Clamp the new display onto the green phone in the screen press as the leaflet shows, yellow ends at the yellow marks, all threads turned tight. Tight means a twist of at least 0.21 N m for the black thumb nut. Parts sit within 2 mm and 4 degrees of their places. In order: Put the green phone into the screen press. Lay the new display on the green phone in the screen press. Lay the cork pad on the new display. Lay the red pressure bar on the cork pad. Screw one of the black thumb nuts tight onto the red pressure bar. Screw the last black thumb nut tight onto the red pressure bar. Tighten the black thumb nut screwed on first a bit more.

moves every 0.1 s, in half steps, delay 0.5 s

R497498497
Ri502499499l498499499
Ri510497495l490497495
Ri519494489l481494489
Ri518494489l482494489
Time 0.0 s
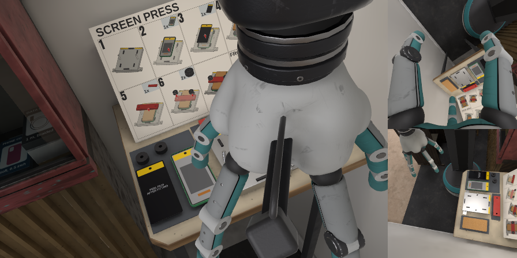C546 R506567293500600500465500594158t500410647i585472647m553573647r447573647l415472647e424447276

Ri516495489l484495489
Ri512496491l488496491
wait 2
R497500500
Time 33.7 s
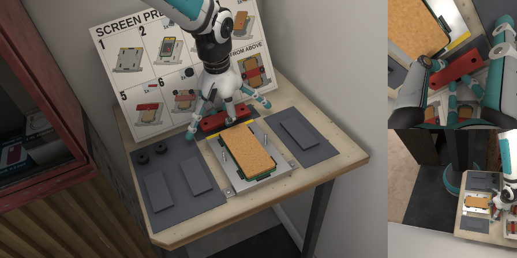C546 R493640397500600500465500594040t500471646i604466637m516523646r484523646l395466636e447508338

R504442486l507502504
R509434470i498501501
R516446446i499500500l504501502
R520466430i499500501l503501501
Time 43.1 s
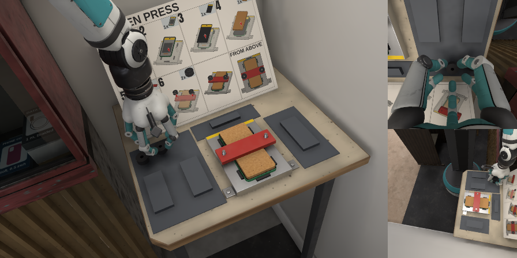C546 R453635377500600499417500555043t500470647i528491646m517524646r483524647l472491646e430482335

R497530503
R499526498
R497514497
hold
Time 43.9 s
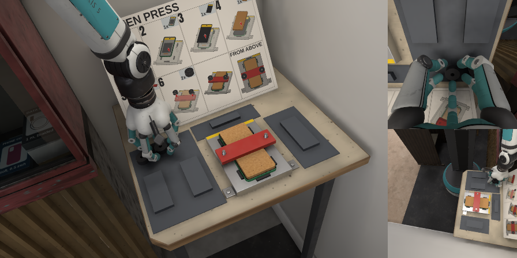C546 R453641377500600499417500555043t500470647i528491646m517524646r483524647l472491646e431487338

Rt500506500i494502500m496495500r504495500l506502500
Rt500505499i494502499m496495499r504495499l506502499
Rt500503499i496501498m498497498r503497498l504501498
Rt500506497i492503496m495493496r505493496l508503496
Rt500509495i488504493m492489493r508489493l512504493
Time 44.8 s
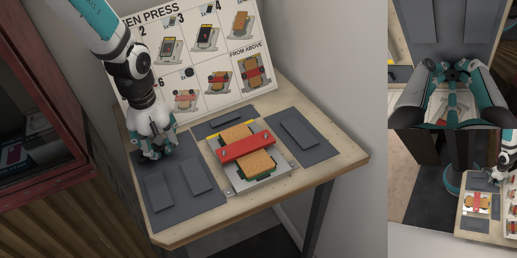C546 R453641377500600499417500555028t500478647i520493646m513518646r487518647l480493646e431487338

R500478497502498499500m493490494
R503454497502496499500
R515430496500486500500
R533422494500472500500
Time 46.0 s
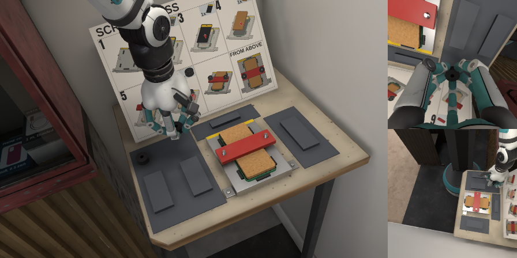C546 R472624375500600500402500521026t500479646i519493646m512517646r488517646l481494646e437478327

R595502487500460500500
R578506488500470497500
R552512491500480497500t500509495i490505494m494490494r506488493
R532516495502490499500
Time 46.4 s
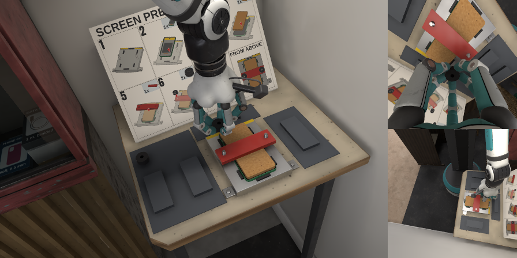C546 R497624373500600500402500480026t500479646i519493646m512517646r488517646l481494646e448486324

R513510497502496499500
R503502497
hold
hold
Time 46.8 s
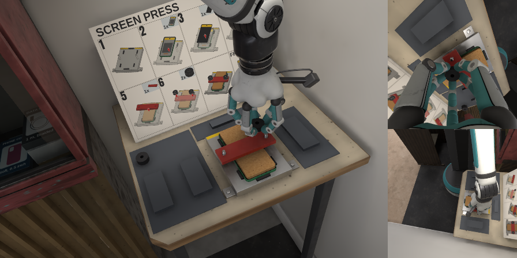C546 R515626371500600500410500457026t500479646i519494646m512517646r487517646l481494646e456494322

R500500497
R499502496
R499506496
R499508496
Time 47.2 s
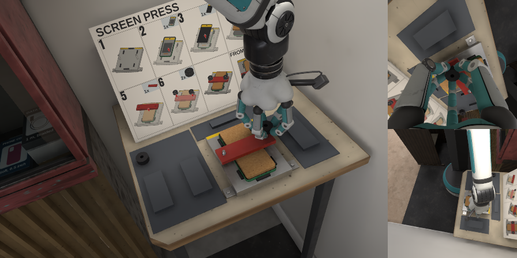C546 R516627371500600500410500456026t500479646i519494645m512517646r487517646l481493646e457496322

R499510498
R499510498
hold
hold
R499500498500544500500t500511495i487504494m493487493r508486492l514505493
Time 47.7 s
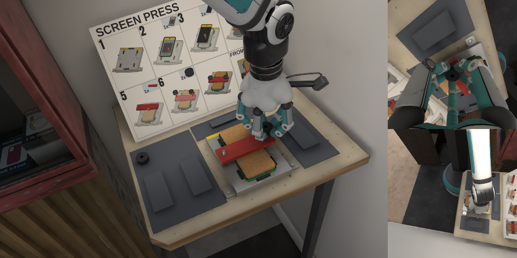C546 R516629371500600500410500456026t500479646i519494645m512517646r487517646l481493646e457497322

R499500498500588500500t500513493i484505492m491485491r510484490l517506490
R499500498500606500500i484506491
R499500498500608500500m490485491r509483490
R499500498500608500500i484507491
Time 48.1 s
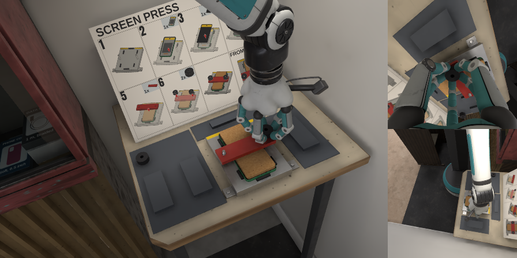C546 R516630371500600500410500456026t500479646i519494645m512517646r487517646l481493646e458498323

R499500498500608500500
R499500498500608500500
R499500498502608499500
R499500498502608499500
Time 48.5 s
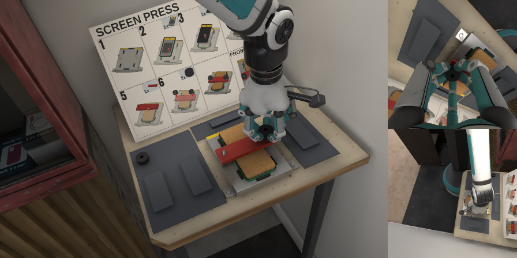C546 R516630371500600500401500515026t500479645i519493646m513516646r488518646l481494645e458499323

R499500498500608500500i484508491m489486491l517504491
R499500498501610502500
R499500498500610500500
R500500497500608500500
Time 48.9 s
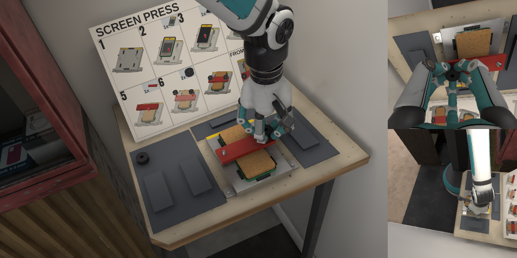C546 R516630371500600500441500581025t500479645i519493646m513516646r488517646l481494645e458499323

R500500497502608499500
R500500497502608499500
R499500498500608500500
R499500498500608500500
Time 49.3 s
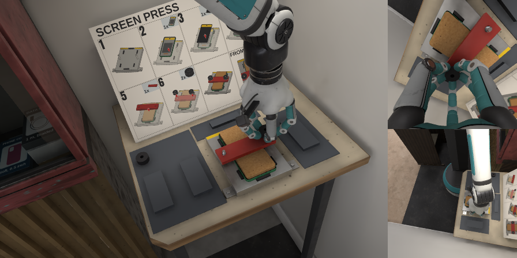C546 R516630371500600500517500599025t500479646i519493646m512516646r488517646l481494646e458499323

R500500497502608499500
R500500497502608499500
R500500497501608502500i485508491r508482490
R500500497501608502500
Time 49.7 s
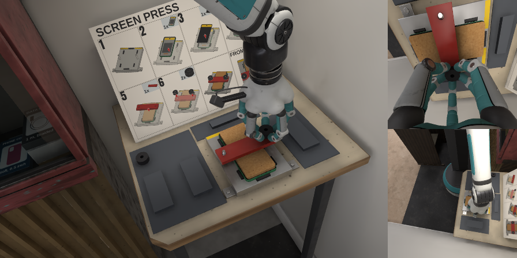C546 R516630371500600500582500558025t500479646i519493646m512516646r488517646l481494646e458499323

R499500496500610500500
R497500497499610498500
R497500497500608500500
R497500497502608499500
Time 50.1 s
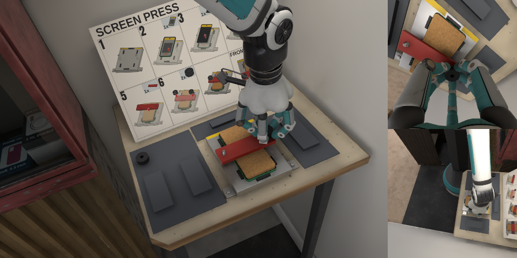C546 R516630371500600500596500473025t500479646i519494645m512516646r488517646l481494646e458499323

R499500496502608499500
R497500497500608500500
R499500498500608500500
R499500498500608500500i486506492m492486492r509484490
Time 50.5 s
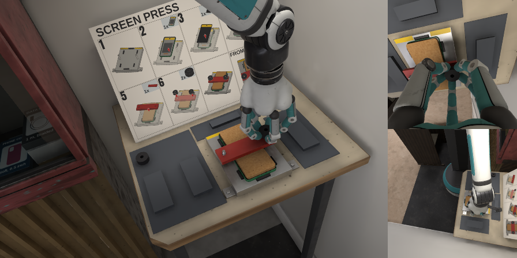C546 R516631371500600500556500417025t500479646i519494645m511517646r487517646l481493646e458499323

R497500497500580500500t500506497i493503497m496493496r505492496l508503496
R499500498500538500500t500499500i499500500m500499500r500499500l500500501
Ri501500500m500501500r499500500l499500500
Rt500499500r499500500
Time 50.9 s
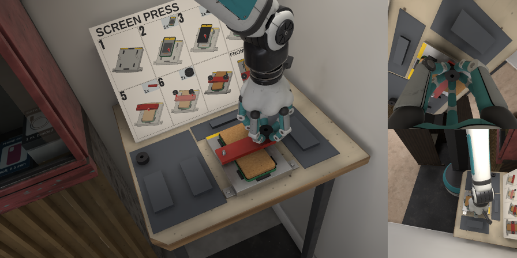C546 R516631371500600500481500402025t500479646i519494645m511517646r487517646l481493646e458499323

Ri501500499m500501499r499500499l500499499
Rt500499500i501500500r499501500l499499500
Rt500498500i502500500m501502500r498501500l498499500
Ri502500500r498501500
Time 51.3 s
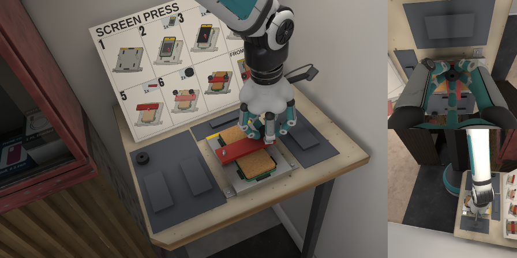C546 R516630371500600500439500421028t500478646i520493646m512517646r487518647l480493646e458499323

Rt500499500i501500500r499501500
R499496496i502499500m501501500l498500500
R499496496500472500500t500499500m502501500r500501500
R499496498500430500500r500501500l498500500
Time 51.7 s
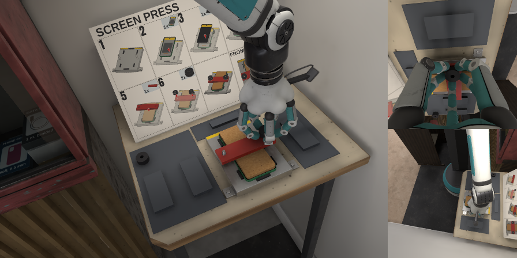C546 R516631371500600500439500421033t500476646i522493646m513520646r485519646l478492646e458499323

R499498498500402500500t500499501i502500501m501501501
R499498498500394500500t500499501i501500501
R499498496500394500500r500501500
R499498496500394500500
R500496497500392500500
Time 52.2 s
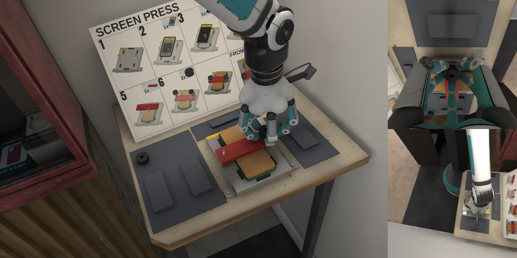C546 R516631371500600500468500405035t500475646i524492646m515521646r484521646l476492646e458499323

R499496498501392502500
R499498498501394502500
R497498497500394500500
R499498498500392500500
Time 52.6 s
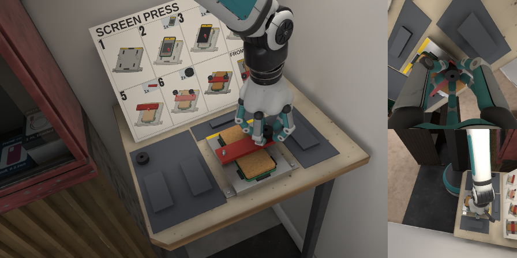C546 R516631371500600499536499407037t500474647i525492647m515522647r484521646l475492646e458499323

R499498498500392500500
R499498496500394500500
R499496496500394500500
R499496498500392500500
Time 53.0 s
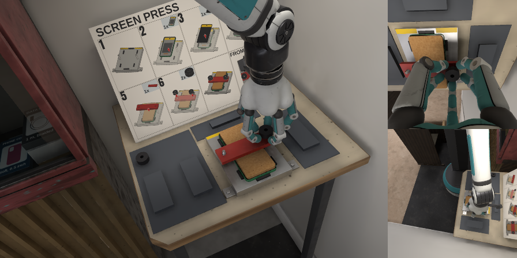C546 R516631371500600500592500460037t500474647i525492647m515522647r484522646l475492646e458499323

R499498498500392500500
R499498498500392500500
R497498497500394500500
R497498497500394500500
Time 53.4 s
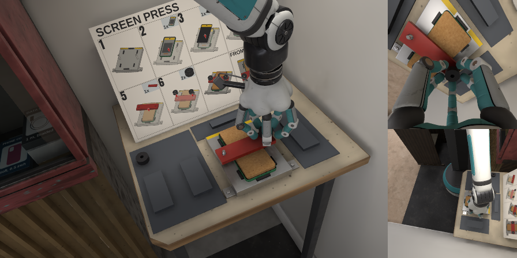C546 R516631371500600500593500537037t500474647i525492647m515522647r484522646l475492646e458499323

R500498497500392500500
R500498497500392500500
R499498498500394500500
R497496497500394500500
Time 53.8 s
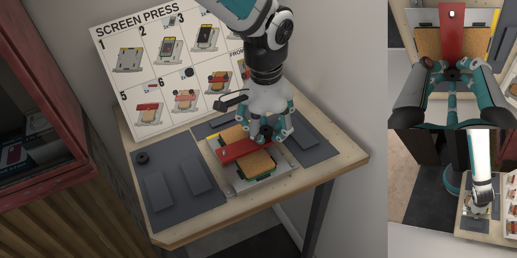C546 R516631371500600500538500592037t500474647i525492647m515522647r484522646l475492646e458499323

R497496497500392500500
R499498498500392500500
R499498498500394500500
R499498498500394500500
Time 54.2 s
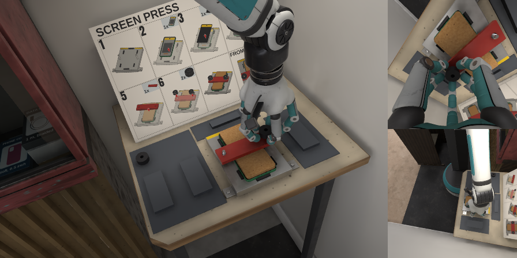C546 R516631371500600500452500588037t500474647i525492647m515522647r484522646l475492646e458499323

R500496497502392499500t500503500i497501500m498497500r501498501l502500501
R499498496502392499500t500506500i495501500m497495500r503496501l504501501
R499498496500406500500i495501500r503496500
R497498497500446500500t500504500i495501500m497496500r504495500l505502500
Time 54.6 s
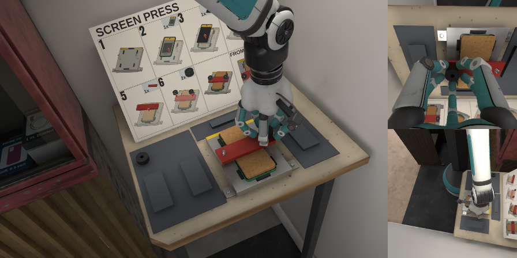C546 R516631371500600500407500537037t500474647i525492647m515522647r484522646l475492646e458499323

R499498498500482500500t500504498i495502497m496494497r504495497l506502497
Rt500509495i488504493m492489492r508490493l512505493
Rt500510494i486504492m491487491r509488491l514506491
R499496498500514500500t500509495i488503493m492489492r508490493l512506493
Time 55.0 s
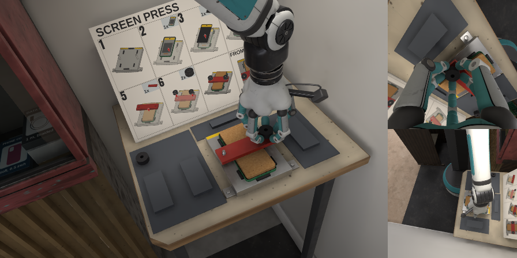C546 R516631371500600500407500463029t500478647i521493647m513519647r486519647l478493647e458499323

R499494498500554500500t500510494i486504492m490487491r509488492l514507492
R499494498502590499500t500512493i484505490m488485489r510486490l516507490
R499494498502604499500i483505490
R499494498500606500500r509485490
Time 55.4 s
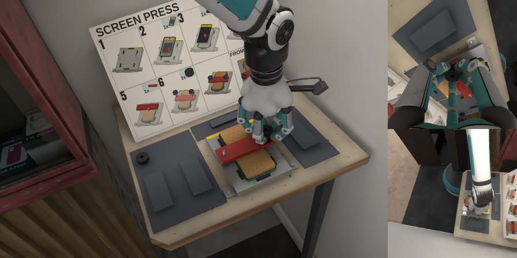C546 R516631371500600500410500455025t500480646i519494646m512517646r488517646l480492646e458499323

R499494498500608500500
R499494498500608500500
R499494498500608500500
R499494498502608499500
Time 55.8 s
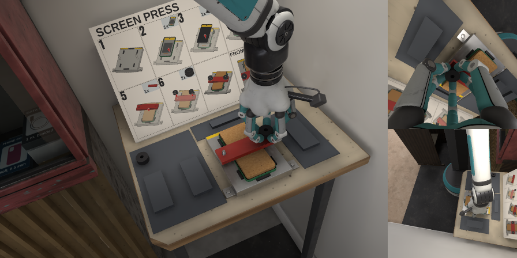C546 R516631371500600500402500519025t500480646i519494645m513516646r489517646l480493646e458499323

R499494498502606499500
R499494498500606500500m487486490
R500494497500608500500
R500494497500608500500
